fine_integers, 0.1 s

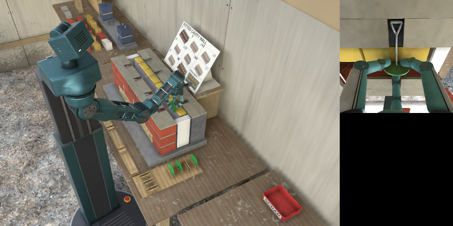R -3 542 1036, -1 -9 -100, 77 -63 5, 24, tips 0 -24 150, 17 10 152, -15 8 150. Base. Camera 1075 -298 2245, -58 44 -68, 60 80 0
-265,54163,103640,27742,13070,-777,2395,0,-2368,14960,1748,1009,15153,-1469,848,14993,0,0,0

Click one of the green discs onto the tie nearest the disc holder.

-289,53998,103611,27727,13070,-784,3348,0,-2238,15253,1748,1009,15253,-2856,1683,15455,-20,0,6
